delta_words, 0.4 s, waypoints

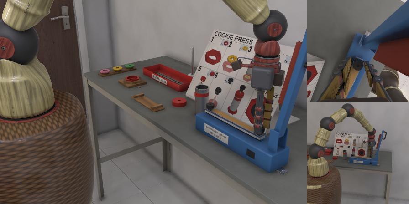R 290 457 855, 1 100 0, -51 0 -86, 34. Base. Camera 1385, -1 40 91, 100 3 0

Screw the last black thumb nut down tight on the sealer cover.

R right 0 tipnear 1 ccw 49 B501501500
